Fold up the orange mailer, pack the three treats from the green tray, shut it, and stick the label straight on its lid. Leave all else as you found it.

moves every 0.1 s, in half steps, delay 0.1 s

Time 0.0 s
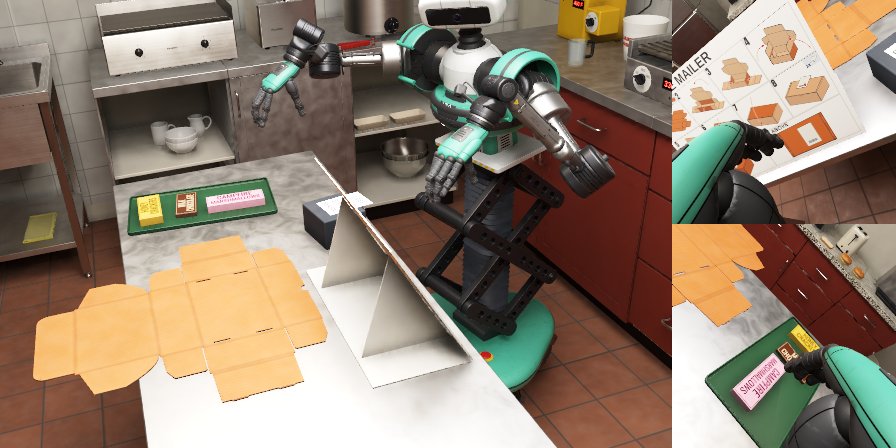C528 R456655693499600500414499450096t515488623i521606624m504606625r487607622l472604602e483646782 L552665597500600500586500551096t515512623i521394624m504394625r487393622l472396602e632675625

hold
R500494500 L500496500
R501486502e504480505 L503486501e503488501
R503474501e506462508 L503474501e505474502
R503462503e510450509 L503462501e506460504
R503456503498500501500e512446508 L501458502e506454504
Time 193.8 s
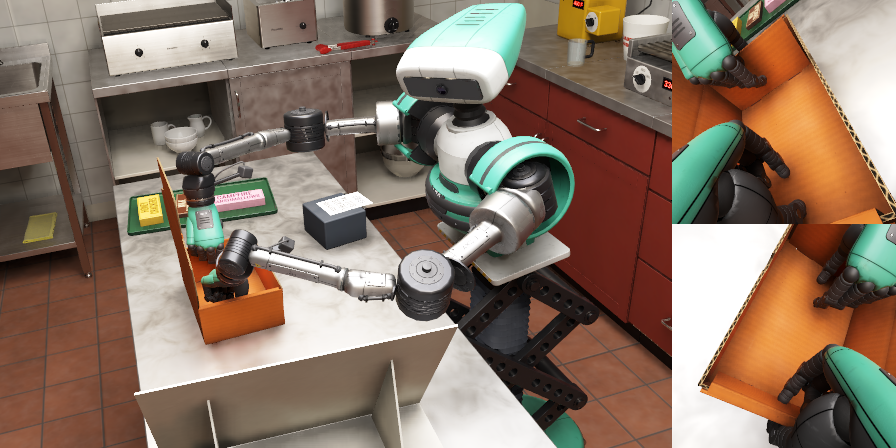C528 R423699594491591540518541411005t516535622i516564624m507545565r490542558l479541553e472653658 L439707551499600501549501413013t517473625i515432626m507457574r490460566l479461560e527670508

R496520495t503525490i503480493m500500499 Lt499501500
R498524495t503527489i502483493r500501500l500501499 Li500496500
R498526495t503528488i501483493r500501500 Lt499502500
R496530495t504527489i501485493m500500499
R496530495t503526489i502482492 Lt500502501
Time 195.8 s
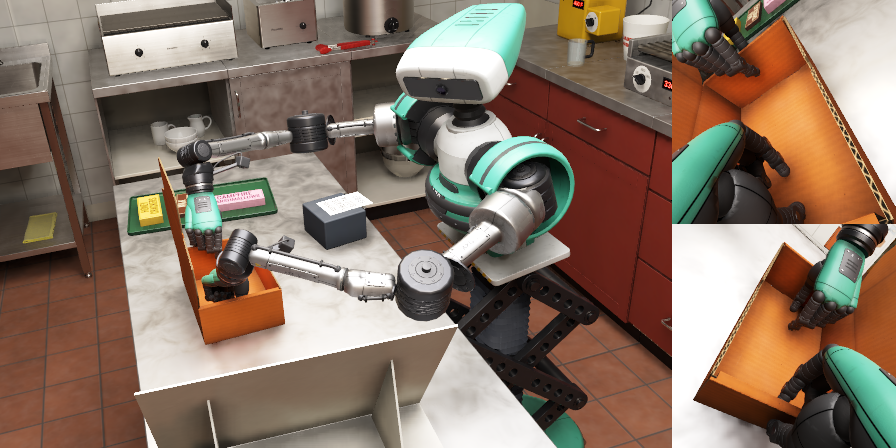C528 R423696594499600504520504402003t515535624i517559624m507545563r490543556l478542551e473660671 L439707551499600501549501413015t515474625i516431626m507457575r490460566l479461560e527670508

Rt501507499 Lt500508501i499495501
R495504493 Lt500508501
R495504493m500500501
R496504495 Li499494501
hold
Li499493501
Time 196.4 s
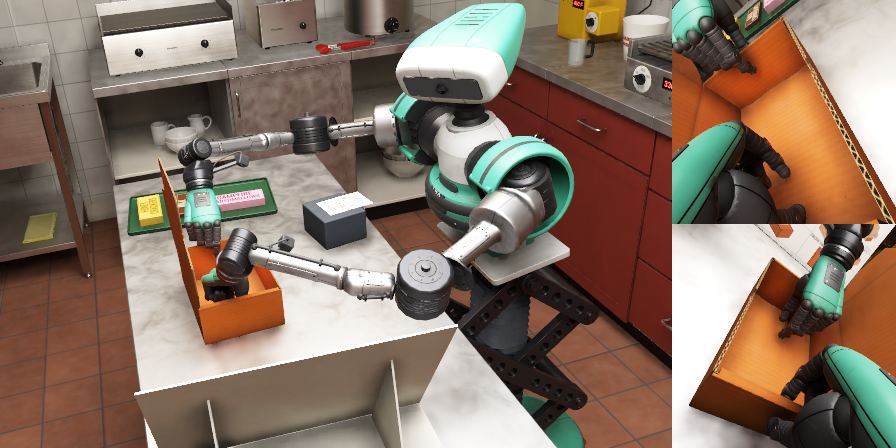C528 R423695595501600495520495402001t515536624i516558623m507545563r490543556l478542551e474663675 L439707552499600501549501413016t515476625i515432626m507457575r490460566l479461560e527670509

hold
Rr500500501 Lt499508501
Li498492500
R495506493497500499500 Lt499509501
R496508491494500496500
R497506493484498494500
R496504495473498492500
R494504496466500493500t501507498m500500501r500499500l501499501
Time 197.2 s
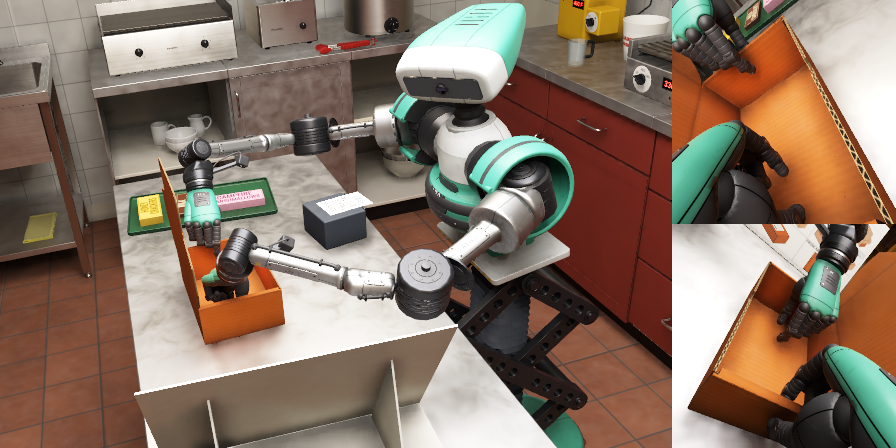C528 R423695594502599489520489403002t515534625i516558623m507545563r490543557l478542551e474665676 L439707552499600500549501413018t515476624i514429625m507457575r490460566l479461560e527670509

R494504496466500493500
R496504495476500495500 Lt500509501i500494501
hold
hold
R496504495 L501542493
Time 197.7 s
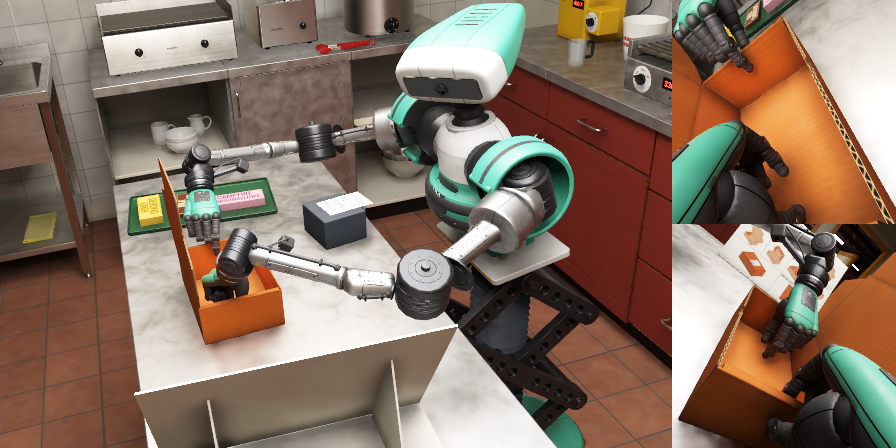C528 R423695595506594467519466408003t515534625i516558623m507545564r490542557l479541552e477671680 L439707552499600501549501413018t515476624i515430625m507457575r490460566l479461560e527670509

Li499495502
Lt499509502
R495504493
Li500494501
R495504493497500499500
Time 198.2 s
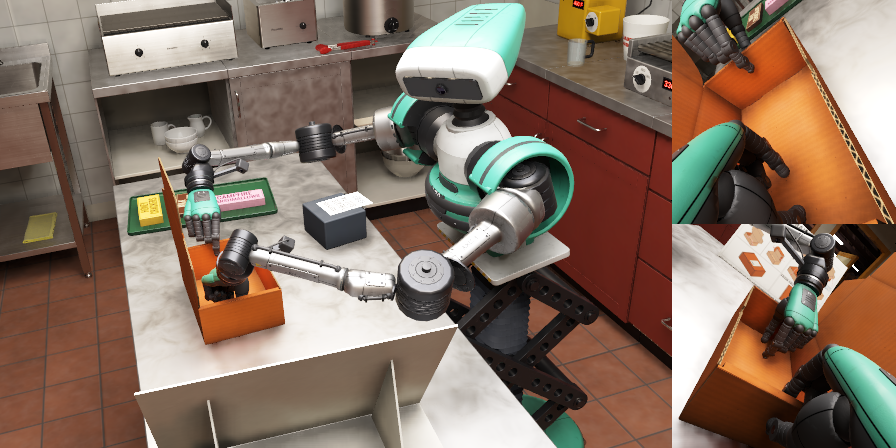C528 R423695595506594467519466408002t515534625i516558623m507545564r490542557l479541552e477671681 L439707552499600502549502413018t515477624i515431626m507457575r490460566l479461560e528670508

R496504491485500496500
R496502491477500493500
R496504491482500495500
hold
hold
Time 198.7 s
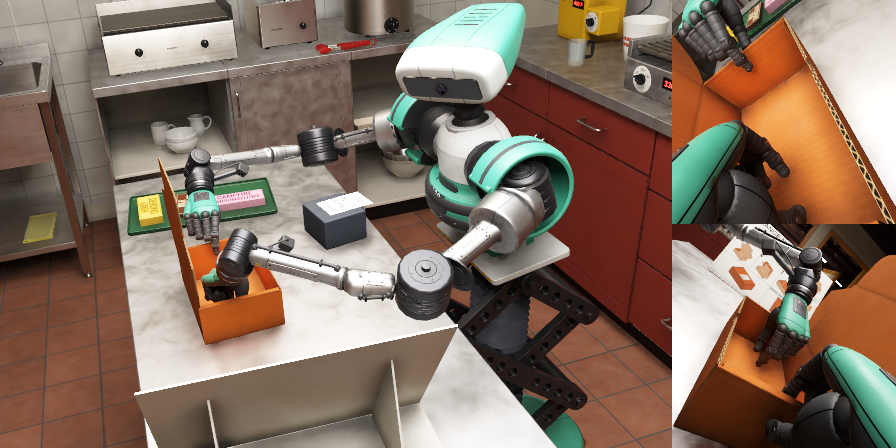C528 R423695595509590456517455412004t515533625i516558623m507545564r490542557l479541552e478674681 L439707552499600501549501413018t515477624i515430626m507457575r490460566l479461560e528670508

hold
R495510489 Li500494500
R495516489
R498522490
R497524488504498498500
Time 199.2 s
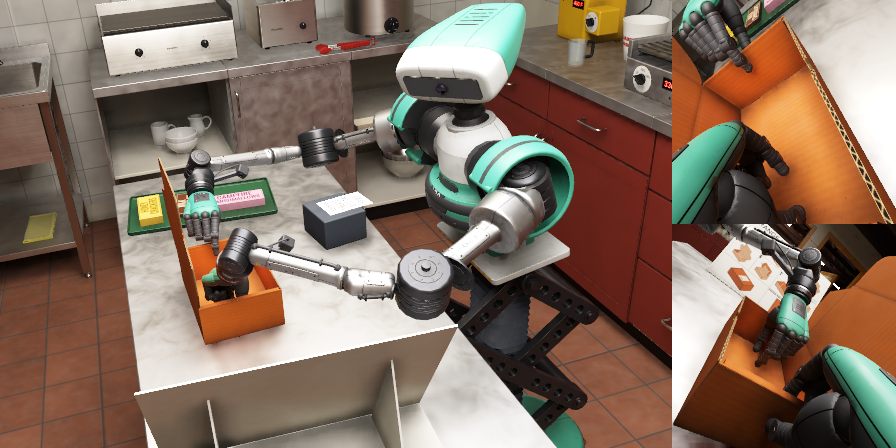C528 R423695595509589456517455413003t516534624i516558624m507545564r490542557l479541552e478675681 L439707552499600500549501413019t515477624i515428625m507457575r490460566l479461560e527670509

R498526486512498501500
R499526483521500504500
R499530483528500503500 Li500497501
R499536483527498501500
R500540485518498501500
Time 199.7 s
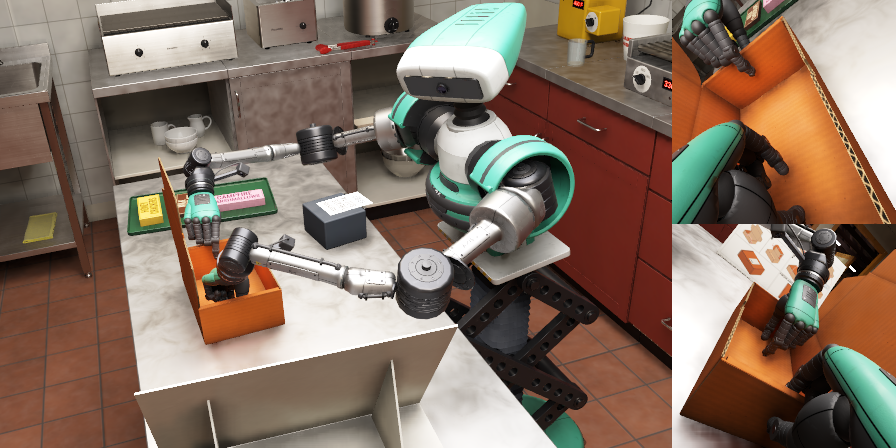C528 R422697595505594468518467407001t515535624i516558624m507545562r490542557l479541552e477672680 L439707552499600500549501413020t514477624i515428625m507457575r490460566l479461560e527670509

R499544487 L498544490i500499501
Lt501508502i500500501
L498546490
Lt502507501i500501500
Lt502507501
R498540490t501510497i501496499 L498542490i500502499
R498526495504500498500t502520492i502487495m499499504r500500501l500500501 L497524488502500499500t503507501
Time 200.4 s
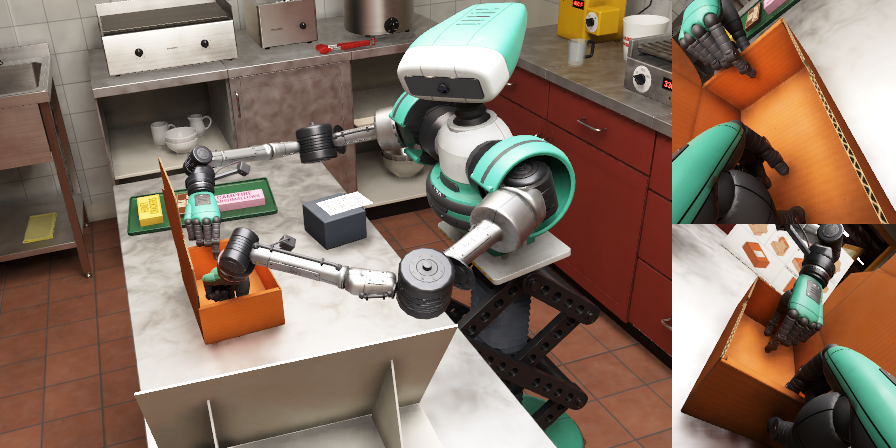C528 R422697595503595470519470406001t515535624i516558624m507545561r490542557l479541552e477671679 L439707552499600501549501413020t514477625i515428626m507457575r490460566l479461560e527670509

R496514500502500499500t502517494i502488496m500500502 L497508488i500503500
R497510497t500504499i500497499m500500501r499500500l501500500 L498506490t503507501
Rt500498501i500501500m500500499r500500499l500500499 Li500501500
Rt500497501i500502500
Rt500497500i500503500 L499506498t500503500
